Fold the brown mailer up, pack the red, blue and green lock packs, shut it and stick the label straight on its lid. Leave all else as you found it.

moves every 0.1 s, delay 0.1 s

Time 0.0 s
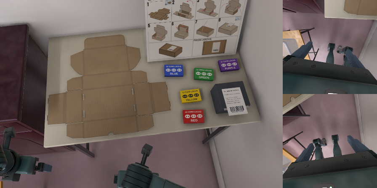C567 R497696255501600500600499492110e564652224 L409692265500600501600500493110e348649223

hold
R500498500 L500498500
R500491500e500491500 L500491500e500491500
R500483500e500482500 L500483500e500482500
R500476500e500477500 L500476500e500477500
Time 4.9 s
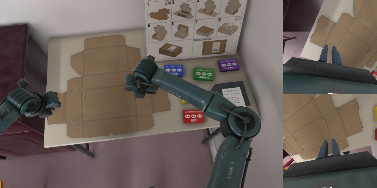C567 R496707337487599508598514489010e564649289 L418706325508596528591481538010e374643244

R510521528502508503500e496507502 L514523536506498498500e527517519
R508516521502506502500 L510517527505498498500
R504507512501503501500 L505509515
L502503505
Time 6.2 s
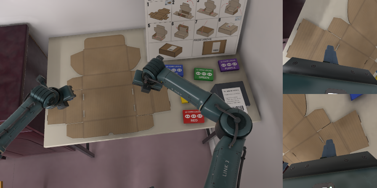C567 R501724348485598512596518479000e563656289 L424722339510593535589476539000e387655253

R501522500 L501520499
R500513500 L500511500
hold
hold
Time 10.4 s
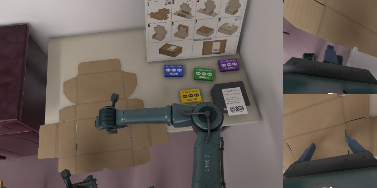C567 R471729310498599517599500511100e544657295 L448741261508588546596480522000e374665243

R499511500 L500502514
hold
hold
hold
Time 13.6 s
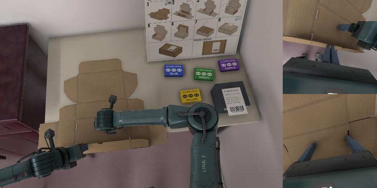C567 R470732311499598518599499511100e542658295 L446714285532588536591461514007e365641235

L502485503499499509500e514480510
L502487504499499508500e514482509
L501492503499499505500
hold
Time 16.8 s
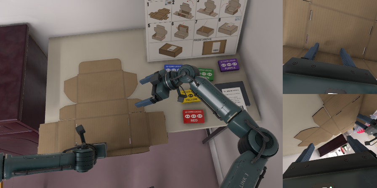C567 R496707337420559493482464408108e581663278 L453726289496594534599500510070e391638254

R506500521464522519500 L500510500e503504502
R507499521464523519500 L500508500
R507499521464523519500 L500507499
R507500521464522519500 L500507499
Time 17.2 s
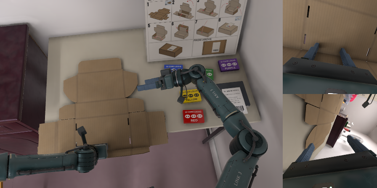C567 R499707345405532498474418449108e577670279 L453730289496594535599500510070e392640255

R506502520465521518500 L500508499
R504504519469519516500 L500508499
R498511514480513510500
R492517508492506504500
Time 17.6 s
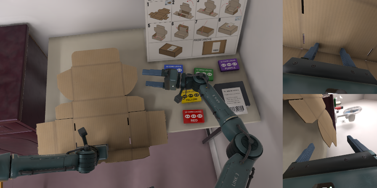C567 R501708353402511517488401498108e577677277 L453732289496594535599500510070e392642255

R493513503
R497505501500500500500
hold
hold
R489501502
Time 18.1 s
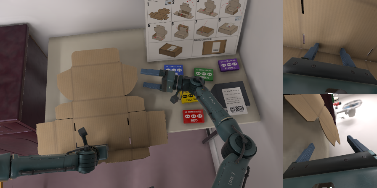C567 R499712355402510519490401502108e574680277 L453732289496594535599500510070e392642255

R478502504
R471503505
R471504506
R469504506
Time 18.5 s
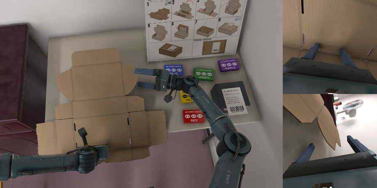C567 R492713356402510519490401502108e569681280 L453732289497594535599500510070e392642255

R469504506
R473503506 L499498501
R480502505 L499495501499500500500
R489502502 L499487505
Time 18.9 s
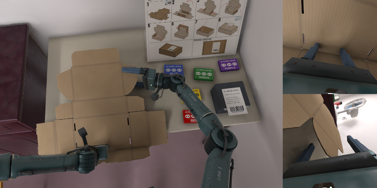C567 R479714358402510519490401502108e561683283 L453732289497594534599500510070e392642255

R496501501 L499482511498500500500
L498484521496500500500
L497491529493500499500
L497496533492500499500e508503504
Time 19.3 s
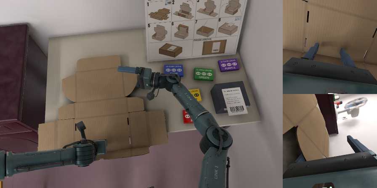C567 R476715359402510519490401502108e558684284 L453726293497595531599500510070e392639254

L497499532492500499500e512506506
L497505528493500499500
L497513522494500499500
L498516513
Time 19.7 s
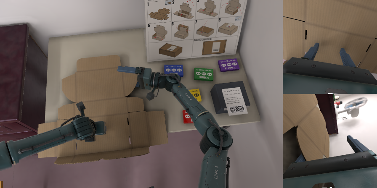C567 R476715359402510519490401502108e558684284 L451726306498598520599500510070e395642256

L500515505
L500511501
hold
hold
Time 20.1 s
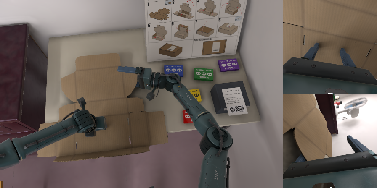C567 R476714359402510519490401501108e558684284 L451730309499598517599499510070e397647257

R502492495509498503495
R504483489518496506486 L500509501
R505479486523494507500e508502495
R506480486526491505472
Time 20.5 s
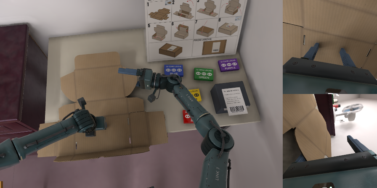C567 R477711356402504517494401489108e560685282 L451730309499599517599499510070e397647257

R506481484530488502500
R505483483533486500463
R504484482532485496500
R504485482530485493466
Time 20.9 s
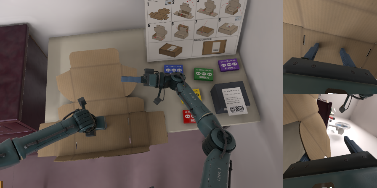C567 R479703349400496500503414449085e560684283 L451730309499599517599499510070e397647258

R504485481528485489500
R503486481526486487470
R502487480525487484500
R501489479525488483475
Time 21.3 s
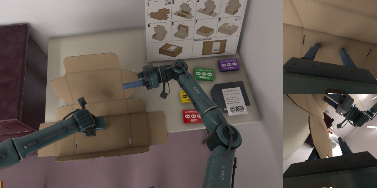C567 R481697342403515480508441420049e563676285 L451730309499599517600499510070e397647258

R500492478525490482500
R499494478524492482484
R498496478522495483500
R497498478520496484493
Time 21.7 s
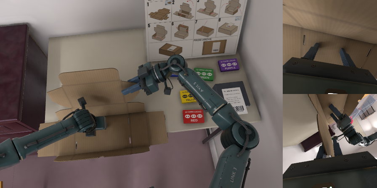C567 R481693332414547477510472405016e571665284 L451730309499599517600499510070e397647258

R497500478519498485500
R497501481517499487500e511481495
R498502491510499492500
R499501501503499497492
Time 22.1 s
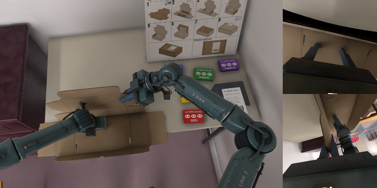C567 R480692324428568491510498400008e578657281 L451730309499599517600499510070e397647258

hold
R500502502
hold
hold
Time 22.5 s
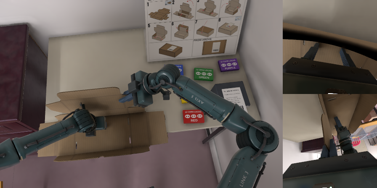C567 R480692324429571493510501401002e578656281 L451730309499599517600499510070e397647258

R500504501
R500506501
hold
R500506500
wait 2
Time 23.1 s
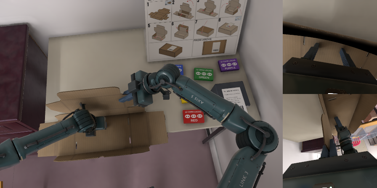C567 R480692324429571493510501401002e577656281 L451730309499598517600499510070e397647258

L498495499
R500505501 L495481496500497499495
R500505500 L484468491501487493500
L472465485501477487489e454478475
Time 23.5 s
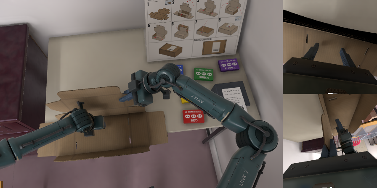C567 R480692325429570493510501401002e578656281 L450725308500599517599498513070e396645257

L464469482501470483500e446482466
L462473481501467481486e446489460
L462479485499466480500e449498457
L462484492498466480495e457503458
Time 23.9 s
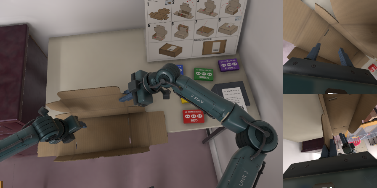C567 R480692325429570493510501401002e577656281 L435712301516596523581474553056e375638244

L464494500496467480500e467511465
L465500506494467480500e476514472
L466504511493467479500e481516476
L467505514493468479500e486516481
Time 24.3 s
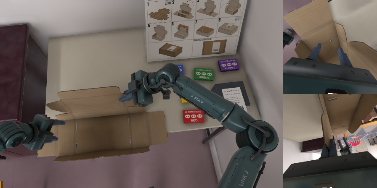C567 R480692324429570493510501401002e577656281 L420709301532591528536461585055e360641228

L473505521493471482500
L482507528495476485500
L501519529497486492500
L516531525
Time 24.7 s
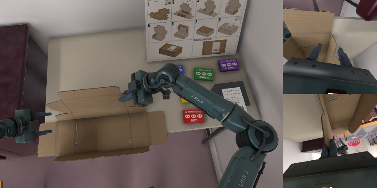C567 R480692324429570493510501401002e577656281 L410712311542584535491465593055e357647224

L521531518500500500500
L516523512
L508512506
hold
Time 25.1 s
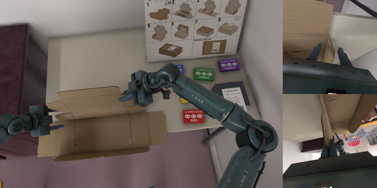C567 R480692325429570493510501401002e577656281 L417723318542584535490466594055e363654233

L500501500
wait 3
L500500500
hold
L500500500
hold
L500500500
hold
L500500494
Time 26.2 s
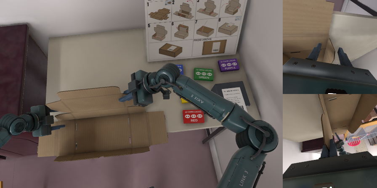C567 R480692324429570493510501401002e577656281 L418723318542584535490466593055e363654234

L499500484500500501500e492490491
L500500476500499502500e490487488
L503500474500499503500
L508500476499499504500
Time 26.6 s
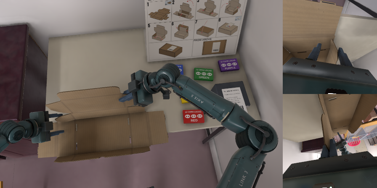C567 R480692324429570493511501401002e577656281 L418723311540584536490465593056e361651230

L513501478499499504500
L518501481499498505500
L521501485499498506500
L524501490499498506500
